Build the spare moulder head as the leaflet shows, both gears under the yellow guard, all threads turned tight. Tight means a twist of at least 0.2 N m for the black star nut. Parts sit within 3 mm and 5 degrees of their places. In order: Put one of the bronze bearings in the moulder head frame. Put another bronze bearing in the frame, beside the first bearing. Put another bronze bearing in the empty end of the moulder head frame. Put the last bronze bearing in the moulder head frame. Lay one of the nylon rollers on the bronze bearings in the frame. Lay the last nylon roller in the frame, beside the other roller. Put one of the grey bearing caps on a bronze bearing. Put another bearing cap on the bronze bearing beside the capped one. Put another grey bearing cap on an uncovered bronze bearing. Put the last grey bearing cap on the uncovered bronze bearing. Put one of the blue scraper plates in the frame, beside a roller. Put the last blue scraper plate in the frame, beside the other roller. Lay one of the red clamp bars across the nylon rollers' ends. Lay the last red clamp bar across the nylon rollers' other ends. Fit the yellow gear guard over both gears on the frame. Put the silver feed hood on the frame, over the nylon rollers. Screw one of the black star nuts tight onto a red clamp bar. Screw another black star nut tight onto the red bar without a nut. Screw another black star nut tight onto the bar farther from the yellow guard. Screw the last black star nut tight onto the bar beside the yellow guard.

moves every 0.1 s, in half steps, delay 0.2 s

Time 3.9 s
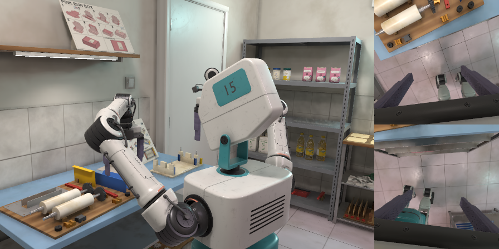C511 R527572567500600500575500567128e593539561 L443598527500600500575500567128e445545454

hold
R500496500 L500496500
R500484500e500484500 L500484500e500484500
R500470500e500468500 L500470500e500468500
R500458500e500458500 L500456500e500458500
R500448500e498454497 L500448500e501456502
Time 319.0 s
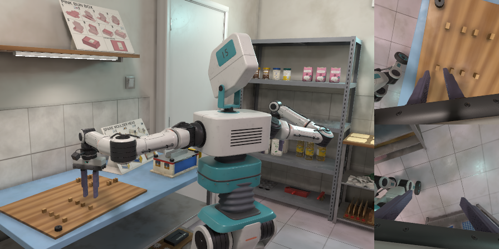C511 R627616675500600500588500548128e679582632 L400638551500600500401500515035e450568495

L461514399498472501500e521504489
L462514401498474501500e513502490
L461514404498476501500e508502497
L470512418498480501500e502504499
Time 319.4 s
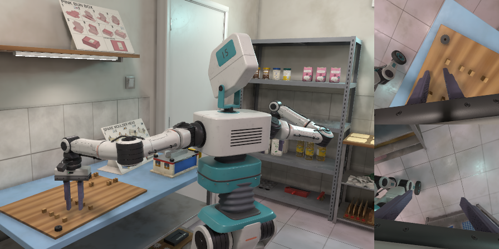C511 R627616675500600500588500548128e679582632 L391642529501600500400501493035e456568491

L477508440498486501500e498502501
L487504467
L496502491498498501500
hold
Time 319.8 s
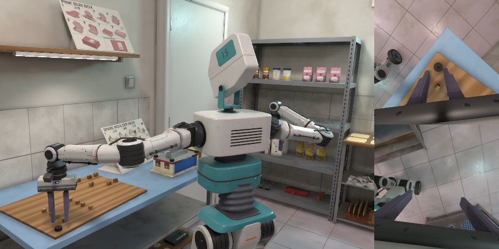C511 R627616675500600500588500548128e679582632 L384644510500600500403500477035e456569491

L500500500
L500502500
L500510500
L500520500
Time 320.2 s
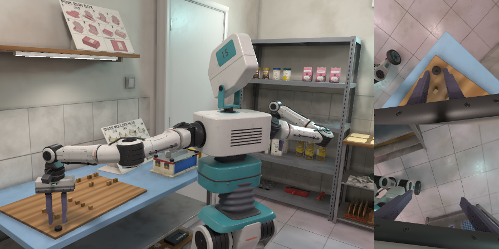C511 R627616675500600500588500548128e679582632 L384645510500600500403500477035e456569491

L500526500
L500526500
L500518500
hold
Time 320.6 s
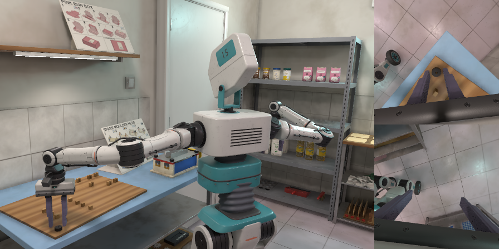C511 R627616675500600500588500548128e679582632 L384649509500600500403500477035e456569491

L501500502
hold
L500500500500500500464
hold
